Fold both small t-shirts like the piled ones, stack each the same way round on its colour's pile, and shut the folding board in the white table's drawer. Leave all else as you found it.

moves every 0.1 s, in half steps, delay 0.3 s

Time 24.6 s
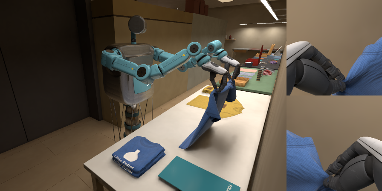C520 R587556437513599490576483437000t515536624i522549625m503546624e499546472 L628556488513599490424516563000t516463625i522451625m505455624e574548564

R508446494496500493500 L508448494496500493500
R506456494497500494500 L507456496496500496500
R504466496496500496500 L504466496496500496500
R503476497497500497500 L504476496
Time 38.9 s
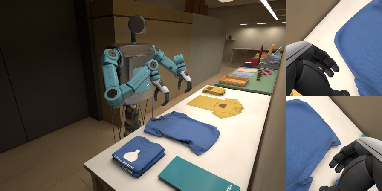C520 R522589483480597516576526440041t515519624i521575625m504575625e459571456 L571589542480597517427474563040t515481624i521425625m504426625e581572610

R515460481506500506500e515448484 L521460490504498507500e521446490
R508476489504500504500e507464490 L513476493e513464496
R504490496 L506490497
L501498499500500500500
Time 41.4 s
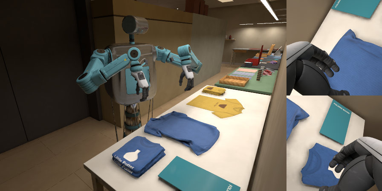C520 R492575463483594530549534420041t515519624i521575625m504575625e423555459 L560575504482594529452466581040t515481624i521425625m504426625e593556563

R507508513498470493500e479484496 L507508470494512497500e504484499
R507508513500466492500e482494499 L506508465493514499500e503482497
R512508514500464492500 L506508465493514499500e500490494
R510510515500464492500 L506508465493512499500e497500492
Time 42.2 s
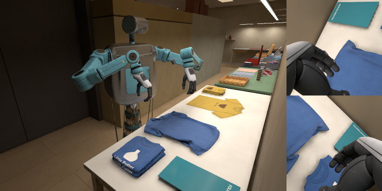C520 R495579468481596521580527447041t515519624i521575625m504575625e417552459 L563578491488596524465473590040t515481624i521425625m504426625e594551561

R510508515500462492500 L506508465492512500500
R509508514498464490500e500520506 L506508465493512499500
R509510514498464493500e503522506 L508508463491514497500
R510510515498464493500 L508508463491514497500e488512486
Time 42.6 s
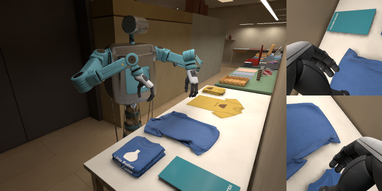C520 R498581471482597514594521475041t515519624i521575625m504575625e416554460 L565581482491598519475479595040t515481624i521425625m504426625e592552559

R510508515500464492500 L508508463493512499500
R509508514500464492500 L506510465493512499500
R509510514500464492500 L506510465493514499500
R510510515500464492500 L506510465493514499500
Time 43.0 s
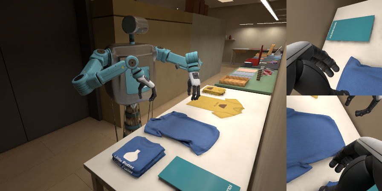C520 R500582474485598509599516497041t515519624i521575625m504575625e417558461 L566582475494599515484484597040t515481624i521425625m504426625e590554556

R510510515500464492500 L506510465491514497500
R509508514498464493500 L509508464491512497500
R509508514498462493500 L508508463493512499500
R509510514498462490500 L508508463493514499500
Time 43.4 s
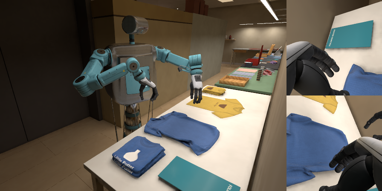C520 R502584477489599505597509524041t515519624i521575625m504575625e418560462 L568584467496599511493489599040t515481624i521425625m504426625e588554553

R509510514498464490500 L506510465491514497500
R509508514498466493500 L508510466491512497500
R507508513500468494500 L507508470493512499500
R507506510500472494500 L507506473494510500500
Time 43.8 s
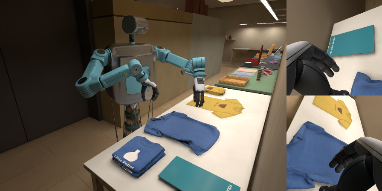C520 R504586479495600502587504550041t515519624i521575625m504575625e421562462 L570586459499600505503495600040t515481624i521425625m504426625e585554549

R504506507500480494500 L504504479496508499500
R503504506500486497500 L503504486
L501502493499502499500
R501500501500498500500
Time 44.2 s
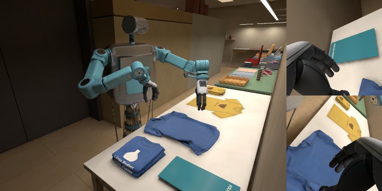C520 R506588482499600500573501568041t515519624i521575625m504575625e424563463 L571588453499600501512499599040t515481624i521425625m504426625e582554545

hold
hold
R500502500 L500504500
R500512500e500516500 L500514500e499520499
R500528500e503536500 L500528500e497542497
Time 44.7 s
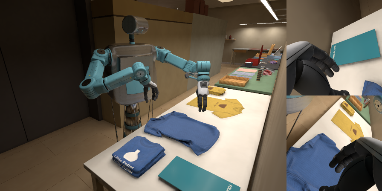C520 R506588482500600500570500571041t515519624i521575625m504575625e425563463 L571588451500600500513500599040t515481624i521425625m504426625e582554545

R501540499e504550499 L500542500e499556496
R501548499e504554499 L501550499e499562496
R500552500e501554499 L501552499501500501500e499562496
R500546500e501550496 L500546500e501556496
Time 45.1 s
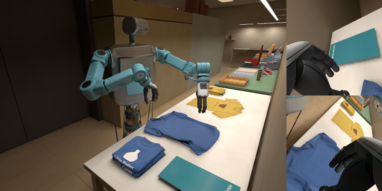C520 R506593483500600500570500571041t515519624i521575625m504575625e425570463 L571593451500600500513500599040t515481624i521425625m504426625e582562544

R500540497e503548494 L500540500e506552497
R499540499e504548493 L500542500e506554497
R500544500e503550494 L500544500e506556497
R500544500e503548494 L500544500e506556497
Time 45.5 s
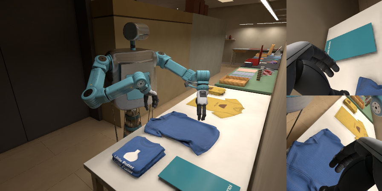C520 R506603482500600500570500571041t515519624i521575625m504575625e426581462 L571603451500600501513499599040t515481624i521425625m504426625e582574544

R500542500e504548493 L500542500e506554497
R500538500e504546490 L500540500e507552496
R500542500e503548491 L500542500e507556496
R500542500e503550491 L500542500e504556496
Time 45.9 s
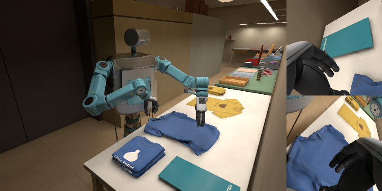C520 R506612482500600500570500571041t515519624i521575625m504575625e426592461 L571613451500600501513499599040t515481624i521425625m504426625e583586543

R500540500e503548491 L500538500e504556496
R500536500e505544489 L500532500e506552494
R499526501e507540487 L500524500499500499500e507548493
R499512501e506524491 Le504530496
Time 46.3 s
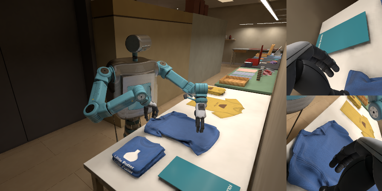C520 R506621482500600500570500571041t515519624i521575625m504575625e427602459 L571622451500600501513499599040t515481624i521425625m504426625e584598542

hold
hold
L499502501
hold
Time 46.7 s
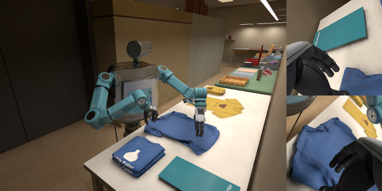C520 R506626482500600500570500571041t515519624i521575625m504575625e428608457 L571626451500600500513500599040t515481624i521425625m504426625e585605540

hold
R501504501 L499506496500502500500
R503510503500498500500 L498512490500506500500
R503518503501498499500 L495520482500510500500
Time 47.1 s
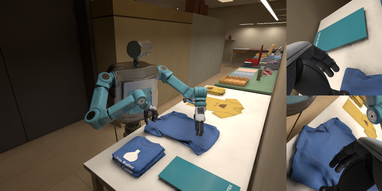C520 R506626482500600500570500571041t515519624i521575625m504575625e428608457 L571625451500600500513500599040t515481624i521425625m504426625e585605541

R504524504501498499500 L494526475500514500500
R506530506501496499500 L491532469500518500500
R506536508503494497500 L492540462500522500500
R506542508503494497500 L491546461499522501500
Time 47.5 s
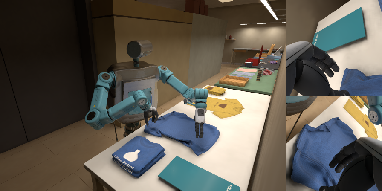C520 R507628483500600501570499572041t515519624i521575625m504575625e427609458 L570629448500600500518500598040t515481624i521425625m504426625e583604538

R506548506 L491548466499518501500
R504548504501498499500 L492548476500512500500
R504546504 L496546487
R501540501 L497538494
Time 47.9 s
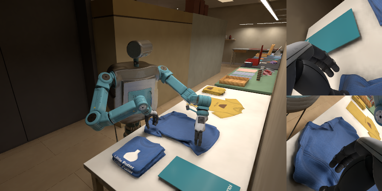C520 R508636485502600502567497574041t515519624i521575625m504575625e427614461 L569637441500600500533500594040t515481624i521425625m504426625e577603532

R501532501 L499530499
R499522501 L501520499
R500514500 L500512500
R500508500 L500508500
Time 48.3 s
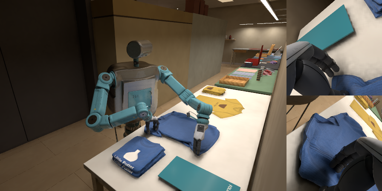C520 R509646485502600503566496575041t515519624i521575625m504575625e425617463 L568646438500600501537500593040t515481624i521425625m504426625e574605530

Lt500499500
hold
hold
Rt500503501i500498501m500498501 Lt500496500i500503500m500503500
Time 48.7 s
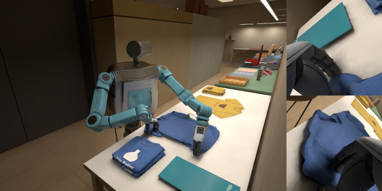C520 R509648485503600503566496575040t515519624i521574625m504574625e425617464 L568648438500600500537500593041t515482624i521425625m504426625e574605530

Rt500505500i500496500m500496500 Lt500495500i500504500m500504500
Rt500505500i500496500m500496500 Li500504500m500504500
Rt500506500i500494500m500495500 Lt500495500i500504500m500504500
Rm500496500 Lt500495500i500504500m500504500
Rt500505500i500495500m500496500 Li500504500m500504500
R500508497499500501500t500505500i500494500m500496500 Lt500495500i500504500m500504500
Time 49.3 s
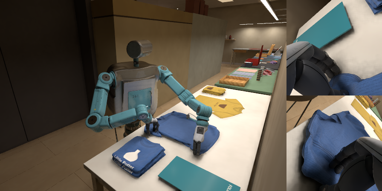C520 R509647486503600503566496575035t515522624i521571625m504571625e425617464 L568648438500600500537500593035t515479624i521429625m504430625e574605530

Rt500505500i500494500m500496501 Lt500495500i500504500m500504500
Rt500505500i500494500m500496501 Lt501494500i500504500m500504500
Rt500505500i500493500m500495500 Lt501494500i500504500m500504500
Rt500505500i500493500m500494500 Lt501494499i500504500m500504500
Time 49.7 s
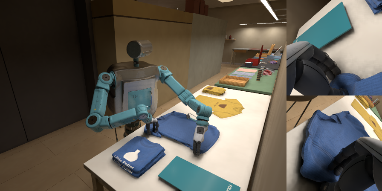C520 R509647486503600503566496575024t515527625i521566626m504566625e425617464 L568648438500600500537500593027t514476625i521434625m504435625e574605530

Rt500505500i500493500m500495500 Lt501493499i500505500m500504500
Rt500505500i500498499m500495500 Li500505500m500504500
R497510497t500506500m500494500 Lt500495500i500505500m500504500
Rt500506500 Lt500496500i500505500m500504500
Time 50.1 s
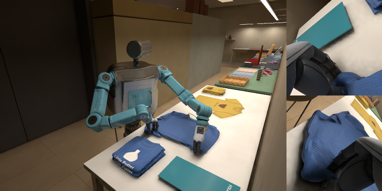C520 R509647486504600503566496575013t515532625i521560626m504560625e425617464 L568648438500600500537500593018t515472624i521439625m504439625e574605530

Rt500506500m500495500 Lt500496500i500505500m500504500
Rt500507499m501500500 Lt500495500i500505500m500504500
Rt500508499m500501500 Lt500495500i500506499m500504500
Rt500508499 Lt501494500i500506499m500504500
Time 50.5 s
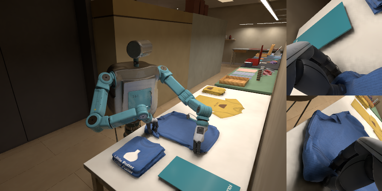C520 R509647486503600503566496575005t515537625i521559625m504555625e425617464 L568648438500600500537500593008t515468624i521445626m504444625e574605530

Rt500508497i500496499m500497499 Lt501499500m500505501
Rt502520491i500488496m501492497 Lm500505500
Rt503530484i499481492m501488495 Lt501494499i499503499m500501499
Rt504532483i499480491m501487494 Lt502480494i498510496m500504497
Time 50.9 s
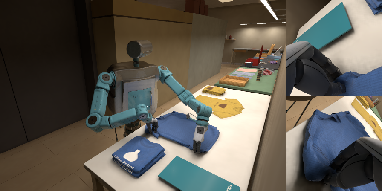C520 R509647485503600502566496575002t515541626i521560625m504556625e425617464 L568647438500600500537500593003t514467625i522449626m504448626e574605530

Lt504469488i497518492m500507495
Lt505463483i497523489m501511494
hold
Lt505463483
hold
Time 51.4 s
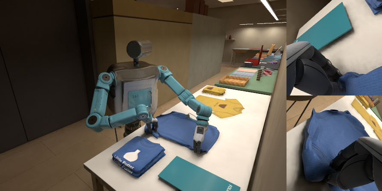C520 R509647486503600502566496575000t517543624i522558625m505555625e425617464 L568647438500600500537500593001t514466625i521451625m503450625e574605530

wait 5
R499502501 L501504501
R500496503 L503498503499502501500
R503486506497500503500 L506490506
R506476508496500504500 L507480507496502501500
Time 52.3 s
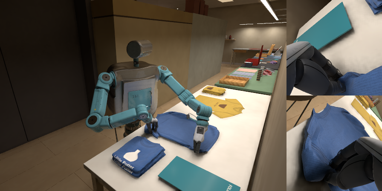C520 R509647486503600502566496575000t517543624i523558625m505555625e425617464 L568647438500600500537500593001t515466625i521451625m507450626e574605530

R510470513496500504500 L510474510494502503500
R513468515496500504500 L512472511494504503500
R516468518494500506500 L516472512494504503500
R519468521493500507500 L519474515492504503500
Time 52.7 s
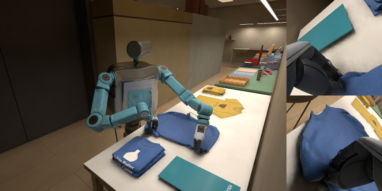C520 R510644487501600501566499575000t517543624i523558625m505554625e429616462 L569644439499600498538502592000t515466625i521451625m507450626e576605532

R520472525492500509500 L520478519490506504500
R522476526490500507500 L522480521489506506500
R523480528490500507500 L524482521489506506500
R525482529489500509500 L524484521489506506500
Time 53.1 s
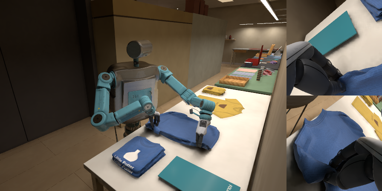C520 R513637491496600496566506575000t517543624i523558625m505554625e438613460 L572639442497600492541508591000t515465625i521451625m507449626e580606537

R526488531490500510500 L526488522489508506500
R527490532490500510500 L527492524487508507500
R526496533487500510500e558472506 L527498524487508507500
R526500533487500510500e555462503 L527502524487508507500
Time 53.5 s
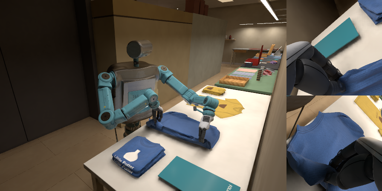C520 R518632497490599488566516574000t517543624i523557625m505554625e450609461 L577635446492598484544518588000t515465625i521450625m507449626e584608543

R527506532489500509500e552470509 L527506524487506507500
R527512532489500509500 L527510524489506506500
R523518531490500510500 L526516522490506507500
R522522529492500509500 L524520521490508507500
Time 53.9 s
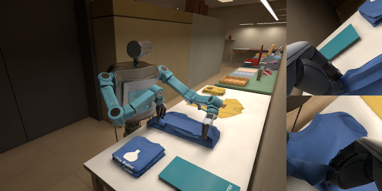C520 R524632503482596480564527572000t517543624i523557625m505554625e462603462 L583634451486596476548528583000t515465625i521450625m507449626e587610549

R520526525492500506500 L520522519492506506500
R517528522492500506500e529490516 L517526517492504506500
R514528517494500506500e521486510 L514526511493504504500
R509526511497500503500e514490505 L510524507
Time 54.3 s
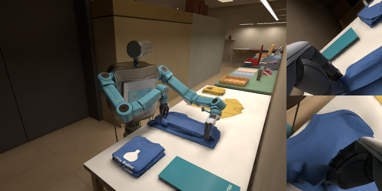C520 R529636509476593473562537570000t517543624i523557625m505554625e471602467 L588637455479593469551537578000t515465625i521450625m507449626e587613553

R504522507499500501500e507492501 L506518506499502501500
R504516504e506490500 L503512503
R503508503 L501506501
hold
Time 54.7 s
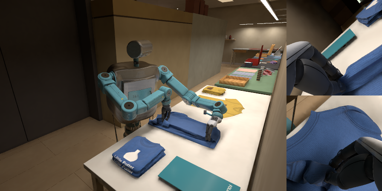C520 R531642512472591469560542568000t517543624i523557625m505554625e475599469 L590643458476591466551541575000t515465625i521450625m507449626e586615554

hold
hold
R500500500499500501500t502527486i497485493m499492496 Lt504468485i497519490m498509494
Rt500509495i498496498m499502499 Lt502485494i499504497m498498498
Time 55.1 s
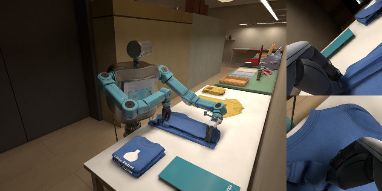C520 R532643513472591469560542568000t517543624i523557625m505554625e475599469 L591644458476591466551542575000t515465625i521450625m507449626e586615554

Rt499487499i499510500m499513500 Lt500506499i499485500m498487500
Rt499479500i500514501m500516500 Lt500515500i499480500m499485500
Rt499476501i500515501m501517501 Lt500518500i499479499m499484499
Rt499486501i500508501m500509501 Lt500512501i500488500m499489500
Rt500496500i500502500m500503500 L500502500t500503500i500497500
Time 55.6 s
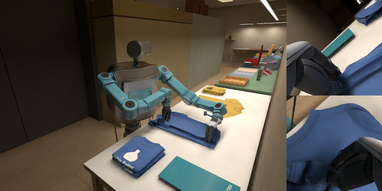C520 R532643513472591468560542568007t516539623i521562624m504561624e475598469 L591644458476591466551542575007t515465624i521443625m505442625e586615554

hold
Rm500499500 L500500500
hold
hold
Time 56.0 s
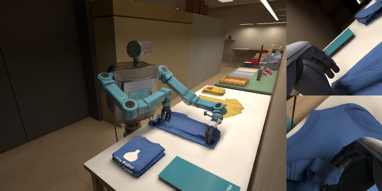C520 R532643513472591468560542568037t515521624i521572625m504572625e475598469 L591644458476591466551542575036t515479625i521427625m504428625e586615553

R503500503501500499500 L504500504
R506498508e507488498 L509498508
R512496514501500499500e513480501 L512496514501500499500
R516494518503500497500e516480504 L516494521503500497500
R519490524504500496500e518476504 L522490529504500496500
R520482525506500494500e520468502 L523484536507500496500
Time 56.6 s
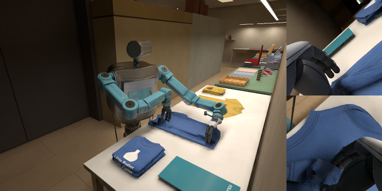C520 R532643514472591469560542568035t515522624i521572625m504572625e477596469 L592643459476591466551542575035t515478624i521428625m504428625e587614555

R517466517508502494500e510460493 L518466539513496493500
R509454506511504491500e498454482 L508452538518492490500
R503442494511506488500e487444471 L501442537521490487500
R497436486510508490500e480438466 L496436535521490487500
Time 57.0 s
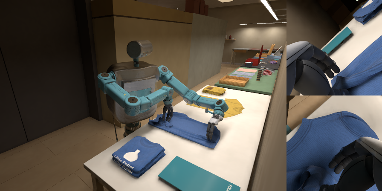C520 R537638519476593473562536569035t515522624i521572625m504572625e480590469 L597639467480594471552535578035t515478624i521428625m504428625e591613560

R490436473510510493500e470448465 L491434533521488490500
R481442459508514494500 L484438531520484491500
R474444447506516494500 L478442529518482493500
R472446440504518496500 L475444526520482494500
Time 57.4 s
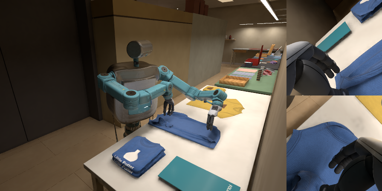C520 R537626517481596481568527568035t515522624i521572625m504572625e476578462 L597626475491598485548518586035t515478624i521428625m504428625e597607566

R471446438504518496500 L475444523518482495500
R469448437504518496500 L475446523517482494500
R472454445503516497500 L478454523514486494500
R478460454503514497500 L482460519513488496500
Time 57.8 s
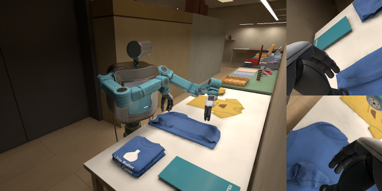C520 R532615506483598486577522560035t515522624i521572625m504572625e463573454 L593615481498600496538505592035t515478624i521428625m504428625e600601566

R484470465501510499500 L488470513510490498500
R487480476500506500500 L489480509507492498500
R494488489500504500500 L494490506504496499500
hold
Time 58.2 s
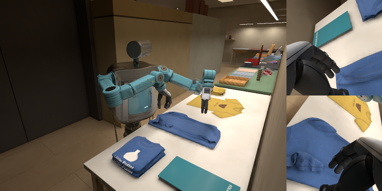C520 R526606495485598491584518552035t515522624i521572625m504572625e454570450 L588606486501600506528494596035t515478624i521428625m504428625e602596563

hold
hold
B500500501
B500500506
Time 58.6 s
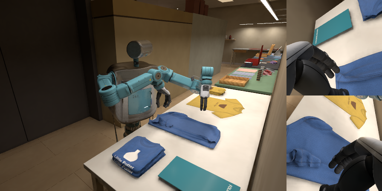C520 R525603493485598491585517550035t515522624i521572625m504572625e452570450 L587604487502600509525491596035t515478624i521428625m504428625e602595563

B500500517
B500500530
B500500541
B500500550
B500500559
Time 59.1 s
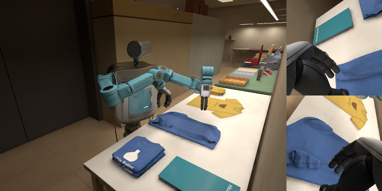C520 R528603495485598491583517553035t515522624i521572625m504572625e459570449 L590604491502600509522491597035t515478624i521428625m504428625e602595569

B500500566
R500500500 B500500571
B500500574
B500500575
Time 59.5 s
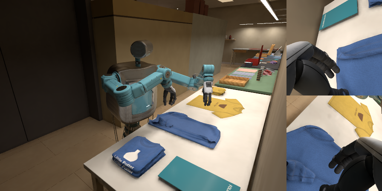C520 R540603506487598488573518566035t515522624i521572625m504572625e481570449 L602604512500600509505491599035t515478624i521428625m504428625e601595593

B500500573
B500500570
B500500565
B500500558
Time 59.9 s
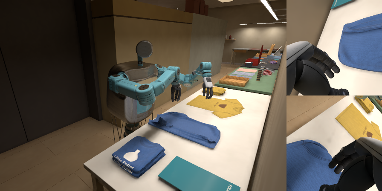C520 R553603523490598486556518581035t515522624i521572625m504572625e509570455 L613604544498600508482491598035t515478624i521428625m504428625e592595622

B500500550
B500500540
B500500529
B500500517
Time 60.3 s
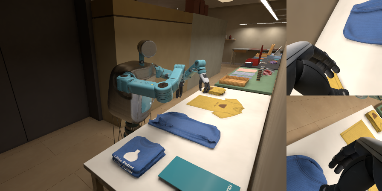C520 R561603540493598484539518590035t515522624i521572625m504572625e530570464 L615604572497600508464492593035t515478624i521428625m504428625e581595644

hold
hold
R507504490500504500500t500498500i500502500m500502500 L493504496500506500500i500499500 B500500500
R515508481501508499500t500495500i500505500m500505500 L484508490500510500500t500505500i500495500m500495500
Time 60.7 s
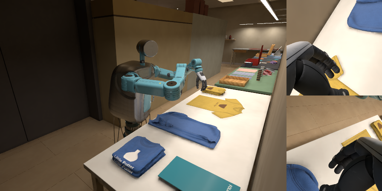C520 R563603548494598483532518593035t515522624i521572625m504572625e536570468 L615604583496600508456491590035t515478624i521428625m504428625e576595650

R526514470503512497500 L474510486497516500500
R535516461503516497500 L466514481497522500500
R543520453503522497500 L460518478497528500500
R550524445504526496500 L454522473497534500500
